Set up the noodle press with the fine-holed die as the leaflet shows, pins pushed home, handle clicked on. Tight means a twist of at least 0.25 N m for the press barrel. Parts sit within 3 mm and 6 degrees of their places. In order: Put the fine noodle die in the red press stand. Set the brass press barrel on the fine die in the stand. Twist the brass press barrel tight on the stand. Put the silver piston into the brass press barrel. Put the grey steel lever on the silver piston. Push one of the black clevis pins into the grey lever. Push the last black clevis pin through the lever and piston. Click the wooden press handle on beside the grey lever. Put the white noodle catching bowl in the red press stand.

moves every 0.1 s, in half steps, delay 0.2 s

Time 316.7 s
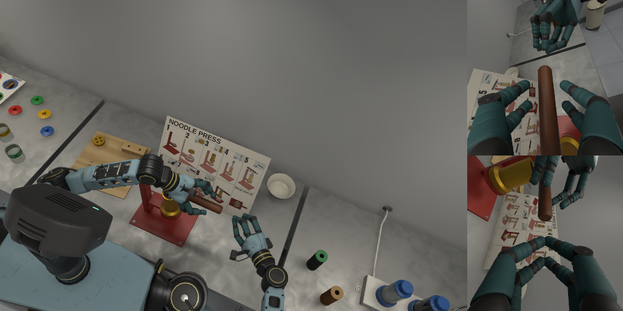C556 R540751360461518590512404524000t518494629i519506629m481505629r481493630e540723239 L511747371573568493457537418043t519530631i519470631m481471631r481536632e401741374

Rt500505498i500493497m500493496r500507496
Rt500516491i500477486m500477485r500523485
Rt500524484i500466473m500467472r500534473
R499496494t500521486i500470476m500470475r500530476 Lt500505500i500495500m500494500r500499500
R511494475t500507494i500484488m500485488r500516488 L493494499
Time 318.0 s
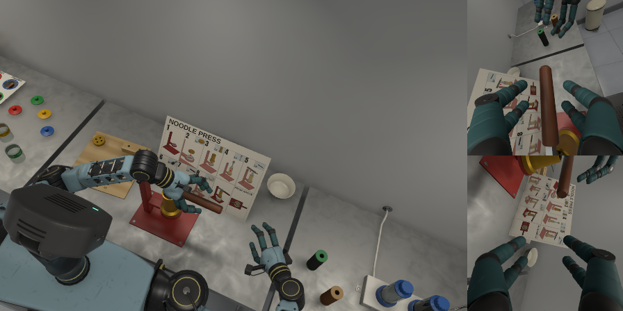C556 R559751345480551583488414550056t518464631i519536631m481536631r481463631e536703233 L506741371573568493457537418052t519534631i519466631m481466631r481535632e399739376

R605494571452512443500m500498500r500502500 L485456500
R580506604466508454500i500499500 L489450500
R556518624477506464500i500499500 L493448499
R535532631492506477500m500499500r500501500 L497444497
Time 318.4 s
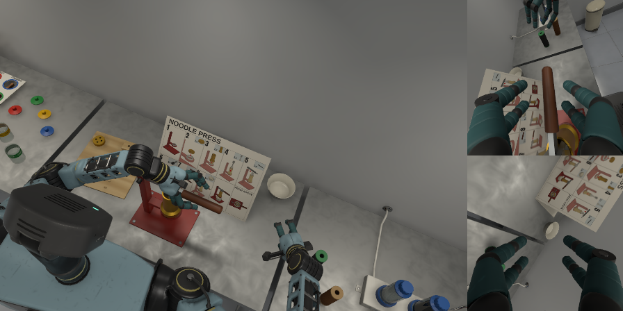C556 R578752352506576564468440574053t518465631i519535631m481535631r481465631e550680250 L504734372573568493457537418052t519534631i519466631m481466631r481535632e398736377

R520544631501508487500t500501500i500499500m500499500r500501500 L497442497
R511554627510514498500 L497442497
R507564622516518506500i500499500m500498500r500502500 L497442497
R508576615519522513500 L498444496
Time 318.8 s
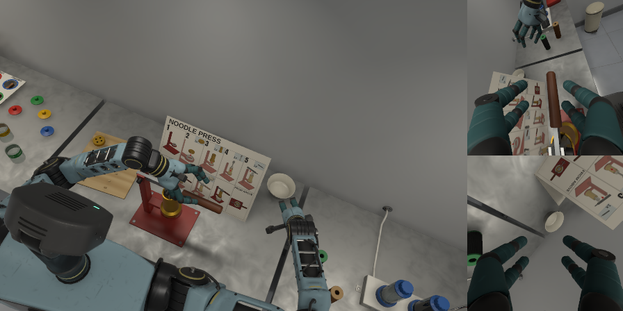C556 R584758373515578561466447577052t518466631i519534631m481534631r481465631e563685270 L504725372573568493457537418052t519534631i519466631m481466631r481535632e401732379

R509586608520526520500m500499500 L497444497
R511598598521532523500 L497444497
R511608587521536528500 L497442497
R509618575520538530500 L497442497
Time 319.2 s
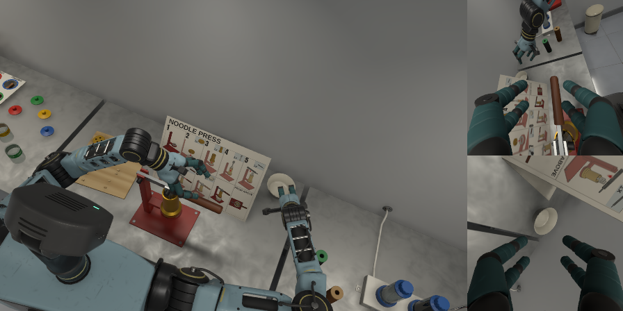C556 R586771391516573566481437575051t518466631i519534631m481533631r481467631e569705283 L504717372573568493457537418052t519534631i519466631m481466631r481535632e404727381

R507622560518540531500 L497444497
R505614546517536528500 L497450497
R501596532512532523500 L497458497
R497564519 L497472497
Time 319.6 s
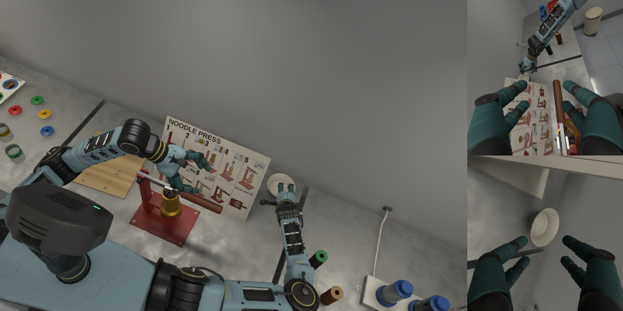C556 R588790402518570570508429570051t518466631i519534631m481533631r481467631e567723293 L504708372573568493457537418052t519534631i519466631m481466631r481535632e407721381

R495532509505512506500
R496512502
hold
R497500497
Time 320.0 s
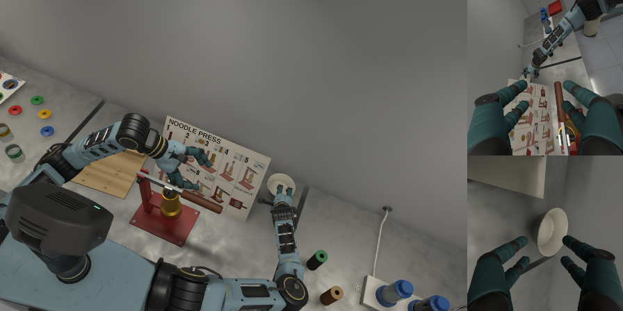C556 R588798405520568570518427566051t518466631i519534631m481533631r481467631e564729296 L504705372573568493457537417052t519534631i519466631m481466631r481535632e408719382

hold
hold
R497508503t500507500i500493500m500495500r500505500
R498518510t500511500i500489500
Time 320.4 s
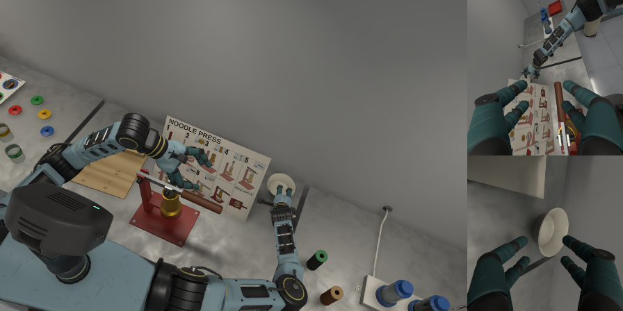C556 R588798405520568570519427566051t518466631i519534631m481533631r481467631e564730296 L504704372573568493457537418052t519534631i519466631m481466631r481535632e408719382

R498532514500498500500t500505500i500495500m500495500r500505500
R498540516t500505500i500495500m500494500r500506500
R498544516i500497500m500494500r500506500
R499542513t500503499i500497499m500497499r500503499
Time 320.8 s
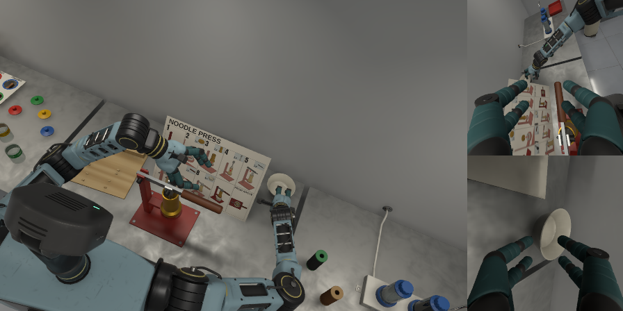C556 R588803407519568570518427566036t518474631i519526631m481528631r481472631e563733299 L504705372573568493457537418052t519534631i519466631m481466631r481535632e408719382

R499538507t500507498i500490497m500491497r500509497
R499528503t501500500i500499500m500498500r500501500
R498516501
Rt500497501r500498501
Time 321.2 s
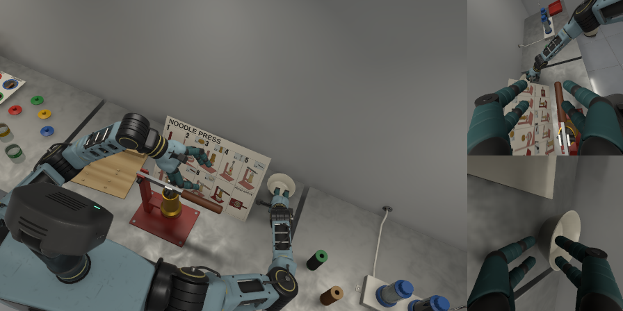C556 R589809409519568571518427566024t518480630i519520630m481521630r481479630e560737303 L504705372573568493457537418052t519534631i519466631m481466631r481535632e408719382

hold
R497500497
hold
hold
hold
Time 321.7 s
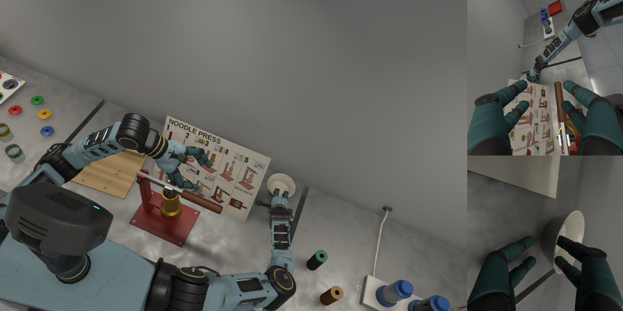C556 R589810409519568571518427566030t518477631i519523631m481523631r481477631e560737304 L504705372573568493457537418052t519534631i519466631m481466631r481535632e408719382

Rt500507500i500496500m500495500r500504500
Rt500509499r500508498
Rt500511497i500496500m500496500
Rt500512496m500497500r500508498
Rt500510496m500496499r500507497
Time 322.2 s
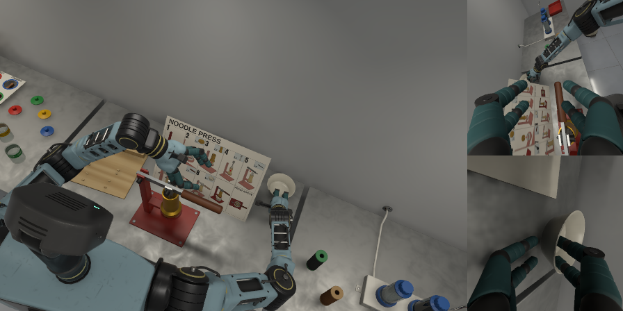C556 R589810409519568570518427566018t518485630i519520631m481519631r481483630e560737304 L504705372573568493457537418052t519534631i519466631m481466631r481535632e408719382

Rt500509497m500496499r500507497
Rt500508498m500496499r500507497
Rt500508498r500507497
Rt500508497m500499499r500507496
